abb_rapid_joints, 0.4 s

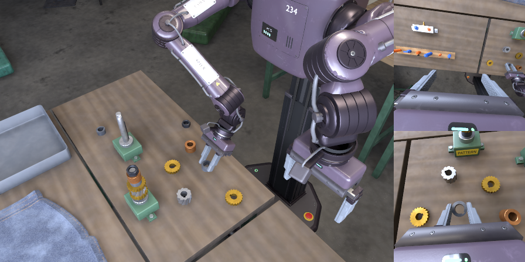R joints 78 7 -124 103 -60 -52 6, 409 -8 67, 54 1 -84, 0 -100 -1, 35. L joints -20 141 15 92 -73 46 116, 475 411 446, 0 0 -100, 0 -100 0, 110. Torso joints 858. Base. Camera 847 573 993, -40 -57 -72, -79 61 -4
T_ROB_R: MoveAbsJ [78.4,6.7,-124.1,102.5,-60.0,-51.6,5.8], vmax, fine, tool0;
T_ROB_R: g_MoveTo 35.0;
T_ROB_L: MoveAbsJ [-20.0,140.7,15.0,92.1,-72.8,46.1,115.7], vmax, fine, tool0;
T_ROB_L: g_MoveTo 110.0;
Set_torso [857.8];
Set_base [0.0,0.0,0.0];

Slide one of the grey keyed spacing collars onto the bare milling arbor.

T_ROB_R: MoveAbsJ [85.1,17.4,-119.4,109.7,-69.2,-47.1,13.8], vmax, fine, tool0;
T_ROB_R: g_MoveTo 22.0;
T_ROB_L: MoveAbsJ [-19.9,140.6,14.9,92.2,-72.8,46.0,115.7], vmax, fine, tool0;
